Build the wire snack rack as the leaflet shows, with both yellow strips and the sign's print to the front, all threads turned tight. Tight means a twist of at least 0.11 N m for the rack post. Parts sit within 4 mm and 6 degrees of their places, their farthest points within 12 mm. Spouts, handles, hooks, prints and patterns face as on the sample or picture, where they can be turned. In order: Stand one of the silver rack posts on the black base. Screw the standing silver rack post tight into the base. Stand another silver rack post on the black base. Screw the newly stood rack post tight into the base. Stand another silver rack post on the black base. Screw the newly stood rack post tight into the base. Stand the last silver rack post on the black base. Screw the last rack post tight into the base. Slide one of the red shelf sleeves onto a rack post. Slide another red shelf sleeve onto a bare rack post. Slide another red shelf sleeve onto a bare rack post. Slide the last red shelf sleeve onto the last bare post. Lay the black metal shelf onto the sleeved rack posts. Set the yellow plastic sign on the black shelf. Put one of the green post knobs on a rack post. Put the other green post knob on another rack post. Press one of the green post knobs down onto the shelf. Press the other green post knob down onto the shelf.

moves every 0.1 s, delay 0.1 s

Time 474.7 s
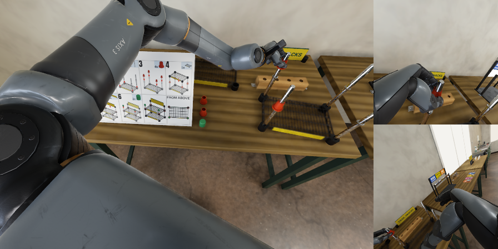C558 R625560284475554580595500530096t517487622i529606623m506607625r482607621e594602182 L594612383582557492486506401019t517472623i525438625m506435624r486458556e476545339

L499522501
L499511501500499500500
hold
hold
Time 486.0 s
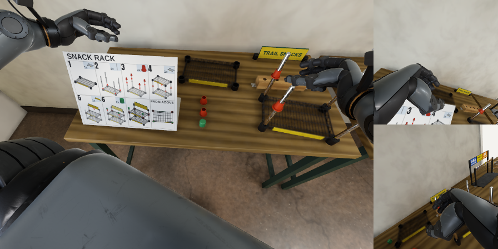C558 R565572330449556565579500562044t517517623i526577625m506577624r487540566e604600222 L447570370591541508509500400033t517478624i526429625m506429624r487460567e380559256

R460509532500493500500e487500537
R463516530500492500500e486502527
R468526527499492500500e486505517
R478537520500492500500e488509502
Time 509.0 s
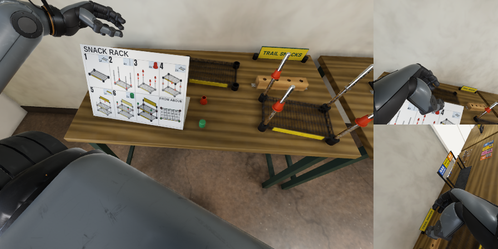C558 R639553330456522587588531536046t517515624i526578625m506578624r487541567e622559195 L451568373586550508509500400034t516478624i526428625m506428625r487460566e383575265

R475469518518499547500e501512516
R477470518517498552500e501512517
R480470517515497556500e501511519
R483471517513495559500e500512521
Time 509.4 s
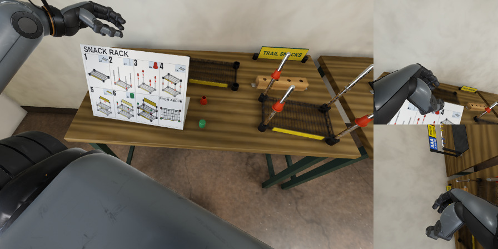C558 R628538338461467586550570550046t517515624i526578625m506578624r487541567e622564202 L451568373586550508509500400034t516478624i526428625m506428625r487460566e383575265

R485475517511494561500e500510522
R486480518509492565500e499510525
R486485520506490567500
R486491522503489568500
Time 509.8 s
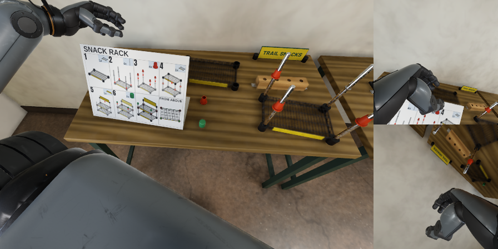C558 R623526345504434575474572565046t517515624i526578625m506578624r487541567e622568212 L451568373586550508509500400034t516478624i526428625m506428625r487460566e383575265

R482498524500487569500
R478504526498486569500
R473509528496485568500
R467513529493485567500
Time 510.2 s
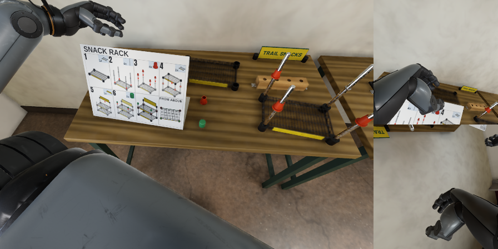C558 R618526356549463579417508555046t517515624i526578625m506578624r487541567e621570224 L451568373586550508509500400034t516478624i526428625m506428625r487460566e383575264

R461517528490485566500e494498528
R456519526487486563500e494495527
R452520524485488561500e492496528
R448522522483489558500e491496527
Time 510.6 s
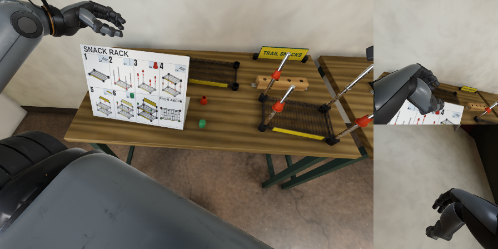C558 R598536370534529589444430544046t517515624i526578625m506578624r487541567e617570239 L451568373586550508509500400034t516478624i526428625m506428625r487460566e383575264

R446523518482491555500e491495525
R445523515480493550500e491494523
R446523511479494546500e491493522
R448522507478496542500e491493520
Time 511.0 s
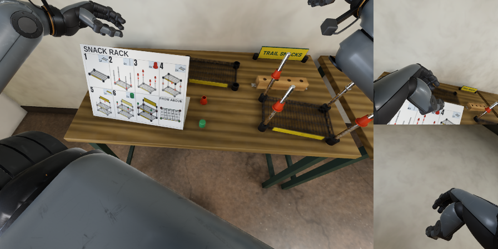C558 R573547378485562577501422562046t517515624i526578625m506578624r487541567e613568250 L451568373586550508509500400034t516478624i526428625m506428625r487460566e383575264

R450522503478498537500e491493518
R454521501479500532500e491492517
R459521499479501528500e491493516
R463520497480502524500e492493514
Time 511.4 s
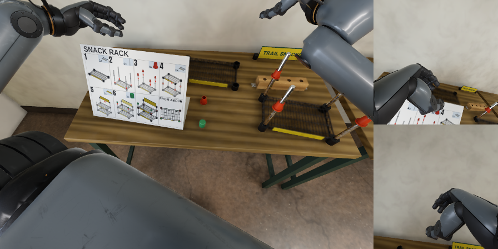C558 R551558379448565556534456583046t517515624i526578625m506578624r487541567e609565258 L451568373586550508509500400034t516478624i526428625m506428625r487460566e383575264

R468517496483502519500e493493512
R474515496485502515500e494495509
R479513496487502512500e494497508
R484510496490502509500e496496506
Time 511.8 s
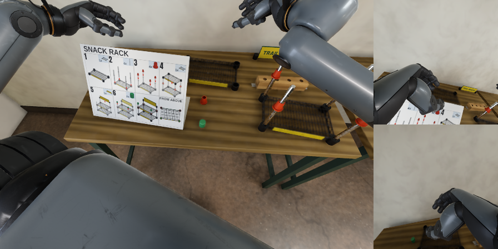C558 R538564377434561544545485588046t517515624i526578625m506578624r487541567e607564261 L451568373586550508509500400034t516478624i526428625m506428625r487460566e384575264

R489507497493501506500e498496504
R494504498496501503500e499497502
R498501499
hold
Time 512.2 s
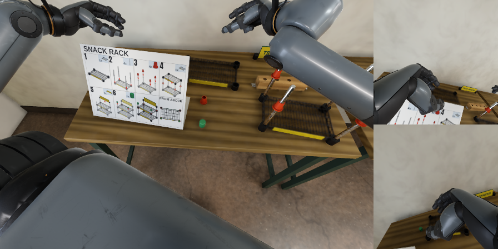C558 R533567375428558538548500588046t517515624i526578625m506578624r487541567e606562263 L451568373586550508509500400034t516478624i526428625m506428625r487460566e383575264

hold
hold
hold
R500510500
R500521500
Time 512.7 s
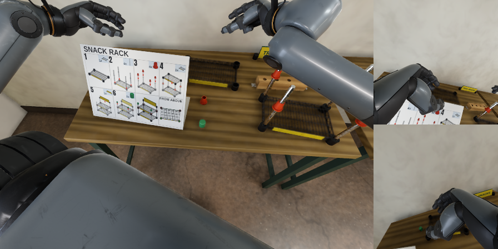C558 R533568375429558539548500588046t517515624i526578625m506578624r487541567e606562263 L451568373586550508509500400034t516478624i526428625m506428625r487460566e383575264

R500534500
R501542501
R501548501e495526493
R500550500e494526492
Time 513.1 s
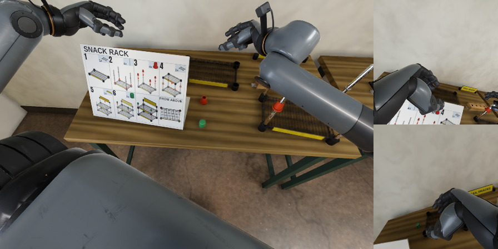C558 R533586376429559538548500588046t517515624i526578625m506578624r487541567e604573261 L451568373586550508509500400034t516478624i526428625m506428625r487460566e383575264

R500550500e492527492
R500549500e490528492
R501550500e488528492
R500550500e486527492
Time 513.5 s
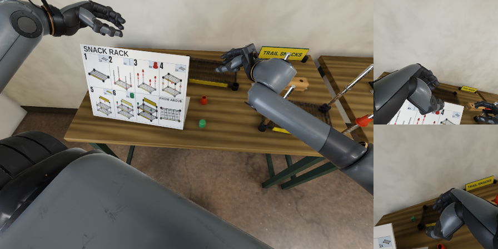C558 R533608375429559538548500588046t517515624i526578625m506578624r487541567e600585257 L451568373586550508509500400034t516478624i526428625m506428625r487460566e383575265

R500550500e485526492
R500550500e483525493
R501550500e481524493
R501549500e478523494
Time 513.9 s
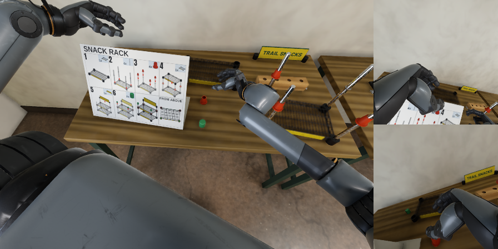C558 R532627375428558538547500588046t517515624i526578625m506578624r487541567e595593255 L451568373586550508509500400034t516478624i526428625m506428625r487460566e383575264

R500547500e478521495
R500542500
R500531500
R500520500
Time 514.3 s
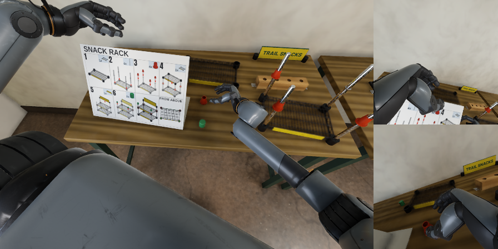C558 R532646375428558538547500588046t517515624i526578625m506578624r487541567e585602253 L451568373586550508509500400034t516478624i526428625m506428625r487460566e383575264

R501509500
R501504500
hold
hold
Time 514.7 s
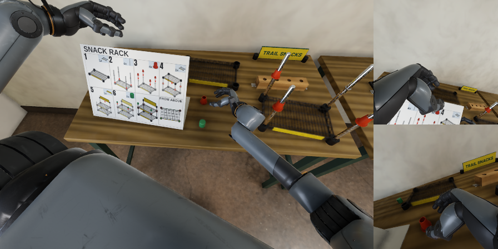C558 R532650375428558538548500588046t517515624i526578625m506578624r487541567e582604253 L451568373586550508509500400034t516478624i526428625m506428625r487460566e383575265

hold
R494504504
R488510507
R483514510
R481516512
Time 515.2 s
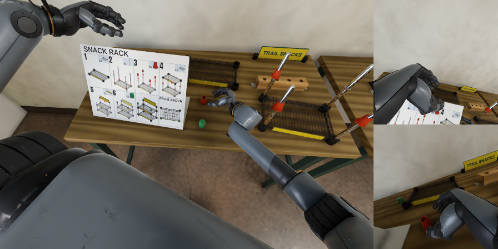C558 R530652377428558538547500588046t517515624i526578625m506578624r487541567e578605254 L451568373586550508509500400034t516478624i526428625m506428625r487460566e383575265

R483514510
R488510506
R494505503
L501499499
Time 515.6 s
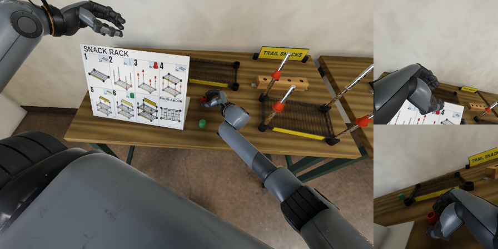C558 R523658381428558538547500588046t517515624i526578625m506578624r487541567e566606259 L451568373586550508509500400034t516478624i526428625m506428625r487460566e384575264

hold
Rt500503500i500497500m500498501
Rt500506500i500495500m500496501
Rm500495500
